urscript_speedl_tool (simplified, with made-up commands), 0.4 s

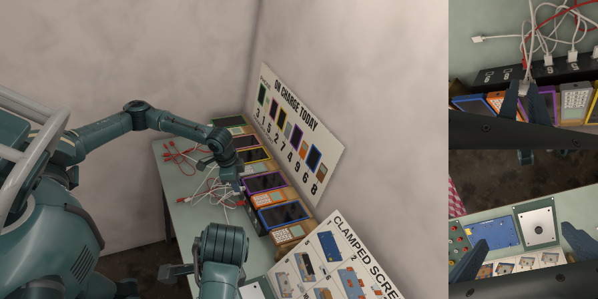R 33 599 223, 0 100 0, -33 0 94, 110. L 108 745 646, 36 93 -1, 11 -3 99, 15. Base. Camera 866, 6 67 74, 100 -9 0

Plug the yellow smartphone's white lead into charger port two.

right: speedl(in_tool([0.000, 0.000, 0.000, 0.00, 0.00, 0.00]), a=5)
right: rq_move(0)
left: speedl(in_tool([0.094, 0.212, -0.031, -0.14, 0.02, -0.43]), a=5)
left: rq_move(238)
set_base([0.000, 0.000, 0.000])
